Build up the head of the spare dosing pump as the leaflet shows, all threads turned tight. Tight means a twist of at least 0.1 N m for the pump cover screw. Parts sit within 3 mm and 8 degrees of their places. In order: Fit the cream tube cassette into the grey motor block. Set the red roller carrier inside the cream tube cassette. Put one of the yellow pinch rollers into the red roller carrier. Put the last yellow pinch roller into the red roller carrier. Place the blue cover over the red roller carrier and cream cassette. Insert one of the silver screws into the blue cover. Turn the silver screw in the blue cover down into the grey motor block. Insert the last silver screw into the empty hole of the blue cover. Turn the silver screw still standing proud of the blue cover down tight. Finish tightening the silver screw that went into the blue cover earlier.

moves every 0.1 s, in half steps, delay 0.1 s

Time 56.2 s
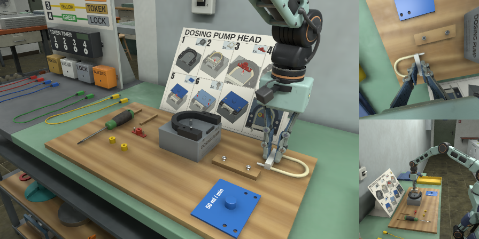C527 R554589379500600500416500554013e491475335

hold
hold
R500482500500502500500
R500462500500508500500
R498450499499532502500
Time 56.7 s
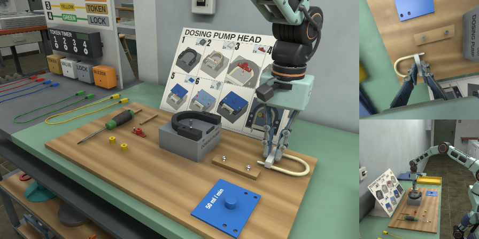C527 R554587379501600500416500555013e491474334

R498450499499556502500
R500452500500568503500
R500456500499572504500
R496460502499574504500
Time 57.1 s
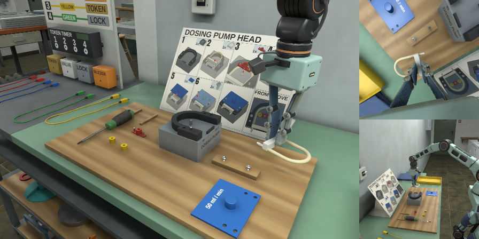C527 R554576378499600500446500584013e487469335

R492462503497574503500
R485462505500572503500
R479466506500572503500
R472474508500572503500
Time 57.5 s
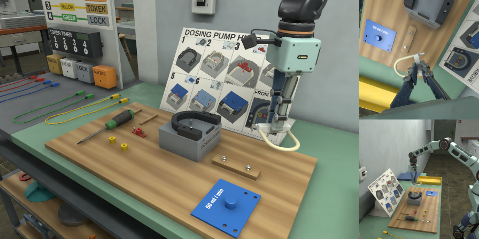C527 R551568379497600500500500600013e484466338

R467482511500572503500
R463490513502572504500e475472505
R461496511502572504500e473474503
R461500511502574504500
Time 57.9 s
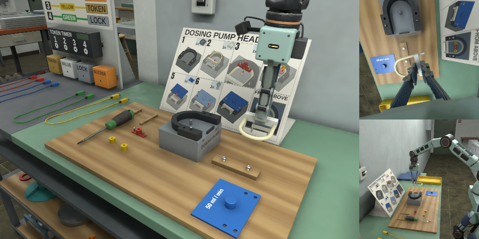C527 R544564382495600503552500585013e478459339

R460500513502574504500
R460500513503572503500
R461502511502572501500
R461502511502574501500
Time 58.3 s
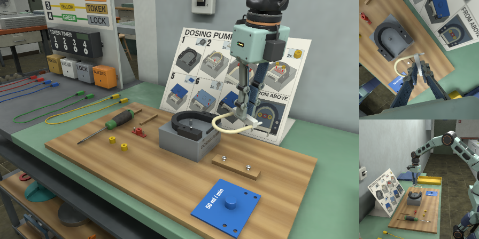C527 R535564384496600507590500544013e470454341

R463502513502574501500
R461502511503574500500
R461502511503572500500
R460502513503572500500
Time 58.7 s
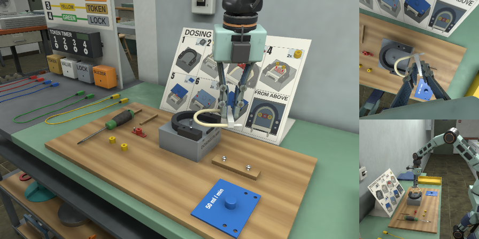C527 R526565387501599510599500490013e461449344

R460502513503570500500
R458502514502554501500
R460502513502534501500
R475500507500516500500
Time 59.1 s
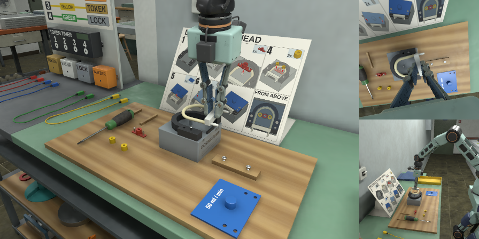C527 R517565390506599510585501447013e450445348

hold
hold
hold
R500508500
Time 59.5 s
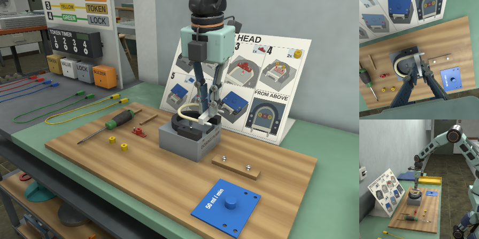C527 R515565390506599510582500443013e448444349

R500516500
R500520500
R500516500
R498512499
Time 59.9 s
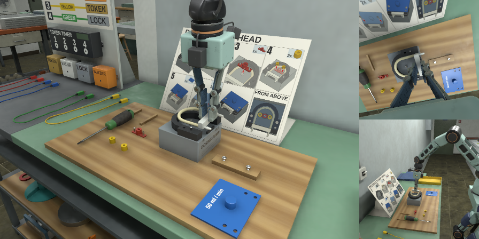C527 R515568390506599510582500443013e449446350

R498510496
R497508497499500502500
R499508502497500503500
R500510503493500505500
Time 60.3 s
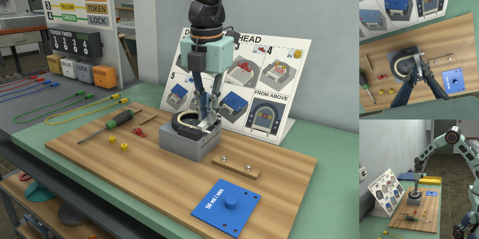C527 R515570390506599509582501443013e449446350

R502512504489500506500
R502510504488500508500
R502508504489500509500
R503508503
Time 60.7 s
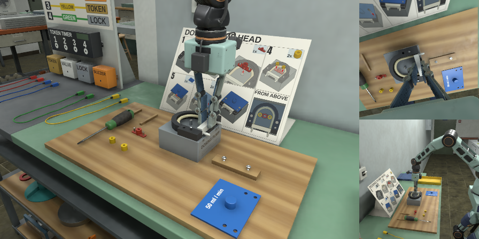C527 R515573391500600501582500443013e451451355

R503510500
hold
R500502500
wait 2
R500502500500500500510
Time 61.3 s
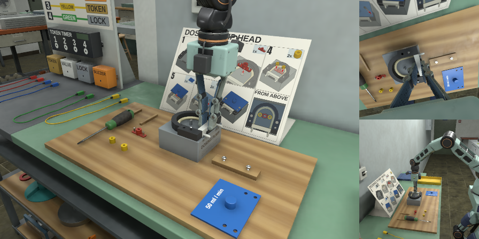C527 R516574391499600500582501443013e453454356

R500502500500500500508
hold
hold
R500492500
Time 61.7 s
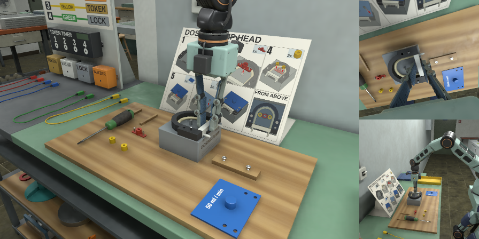C527 R515574391499600500582501443021e453454356

R500476500
R496466502500496500511
R488468505500492500500
R479472509500486500500
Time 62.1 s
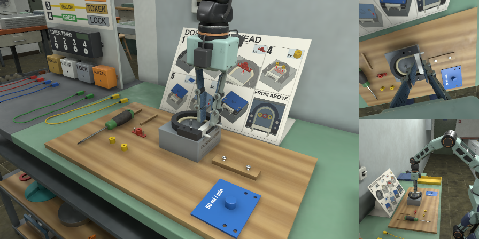C527 R515570391499600500583501444024e451452355

R473478513498476499500
R461486517498466499500
R452492522500460500500
R442494527500450500500
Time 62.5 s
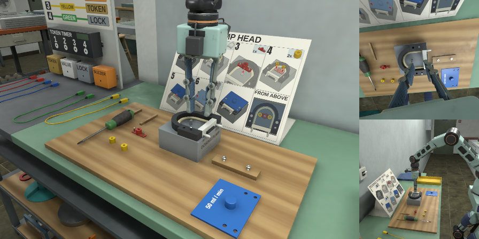C527 R509565393500600499592500460032e447448353

R431498530500440500500
R422500535500434500500
R424500535500436500500
R430502532500440500500
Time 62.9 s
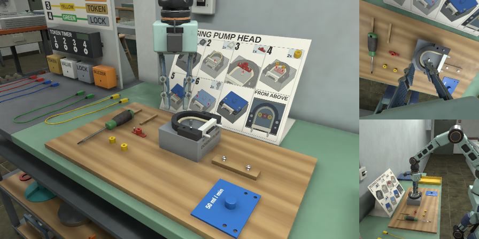C527 R494564400500600500600500502032e441444351

R444504525500450500500
R452510522500458500500
R456516520500460500500
R460522518502462501500
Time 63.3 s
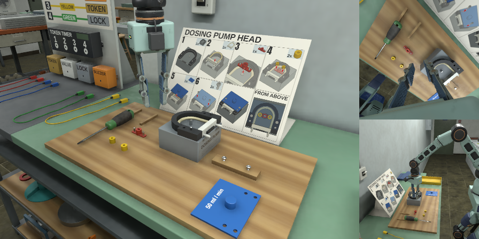C527 R481566406501600500591499541032e437442351

R466528515502462501500
R471536515500462500500e511512512
R473544513500460500500
R477546512500466500500
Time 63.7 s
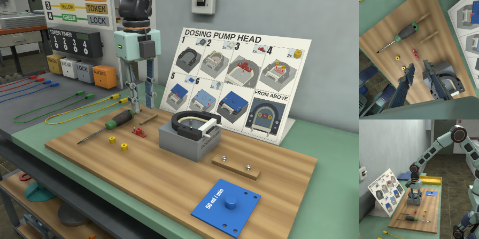C527 R473572409501600500575500566032e437444353

R481542507500480500500
R486530507502490501500
R495514503
R500502500500500500500
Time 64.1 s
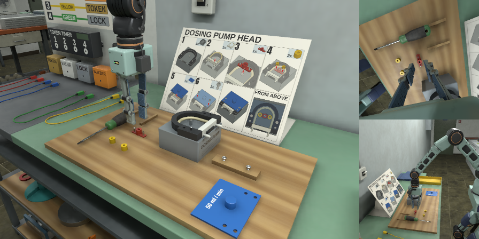C527 R469581411500600500562500579032e439447357

hold
hold
R503518500
R504536501
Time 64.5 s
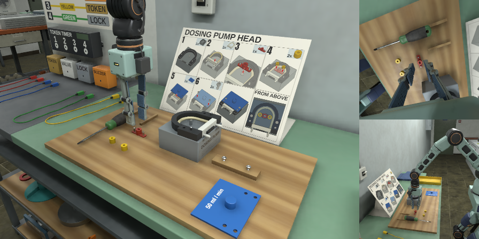C527 R469581411500600500562500579032e439448357

R504542501
R503532500
R500516500
hold
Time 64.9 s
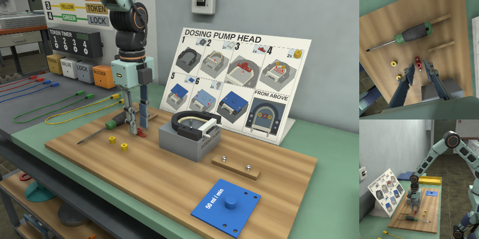C527 R469588411500600500562500579032e441452360

R498500499
R498500499500500500479
R500500500
hold
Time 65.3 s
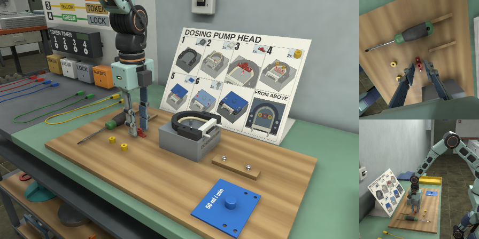C527 R469589411500600500562500579032e441452361

hold
hold
hold
R500500500500500500493
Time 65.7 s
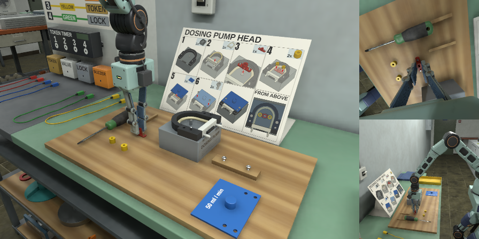C527 R469589411500600500562500579016e441452361

hold
hold
hold
hold
R500480500500500500504
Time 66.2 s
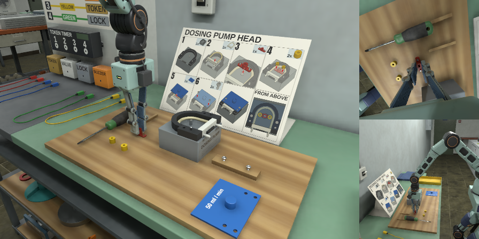C527 R469589411500600500562500579015e441452361

R500458500500494500500
R498438499500470500500
R501430498500448500500
R504432498500444500500
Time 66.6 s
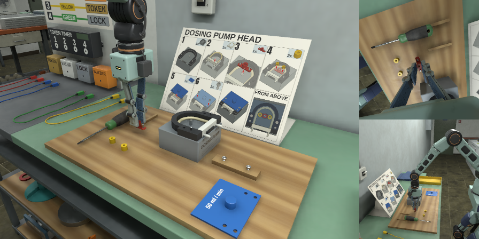C527 R469581411500600500554499584016e440448356

R508444497499448502500
R515456495497454500500
R521466491498458499500
R529474488500460500500
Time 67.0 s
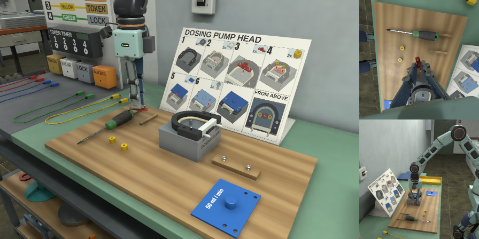C527 R471568410500600500517500599016e441442349

R537482485500458500500
R548490481500450500500
R557496478500442500500
R566502476500434500500
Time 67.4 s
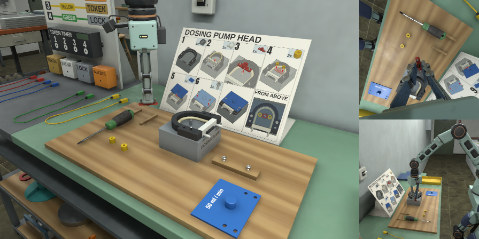C527 R479564407500600500483500598016e446441344

R572506472498428499500
R576506471498424499500
R573504471500428500500
R565502474500448500500
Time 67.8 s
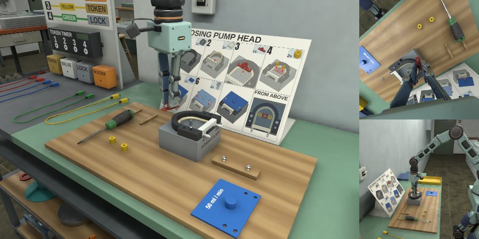C527 R494565401500600500435500576016e457443340

R550502480500472497500
R525502490
R507502498500498500500
hold
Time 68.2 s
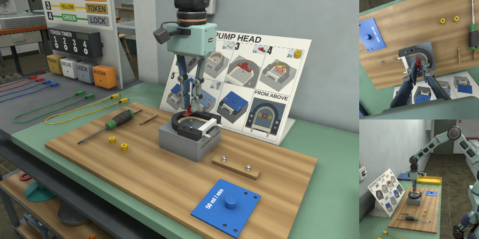C527 R505565397500600500418500557016e463445337

hold
R500512500e508506499
R500526500e513512503
R503528500
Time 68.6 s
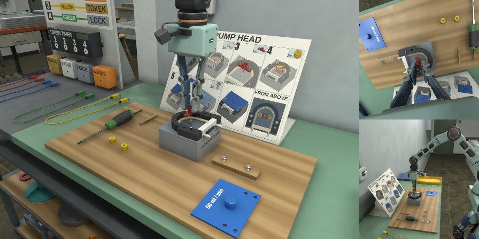C527 R505566397500600500418500557016e464446338

R500520500
R500514500
R500512500
R500512500
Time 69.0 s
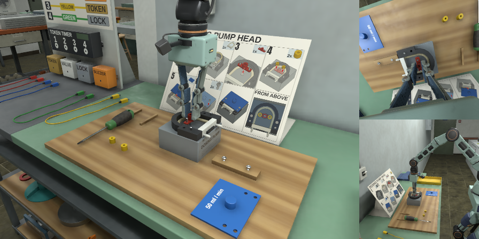C527 R505571397500600500418500557016e466448339

R500512500
R500512500
R500510500
R500506500
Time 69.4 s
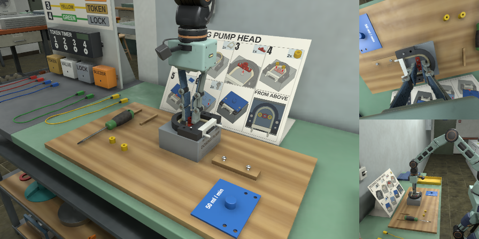C527 R506574397500600500418500557016e466449340

hold
hold
R500502500500498500510
R500502500500498500507
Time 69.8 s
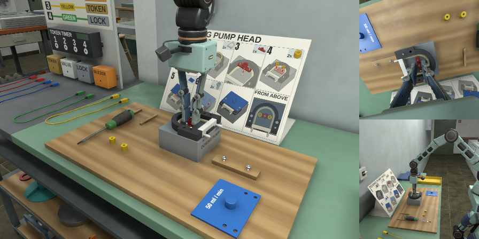C527 R506574397500600500418500557016e467449340

hold
hold
R500490500
R498476499
